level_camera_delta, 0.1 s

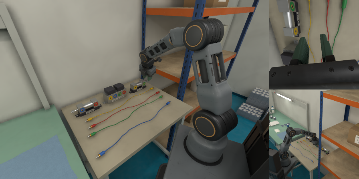R 85 406 807, 7 93 36, 75 19 -64, 28. Base. Camera 1383, 0 53 85, 100 1 0

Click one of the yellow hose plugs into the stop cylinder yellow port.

R500517507495487487500 B500500500
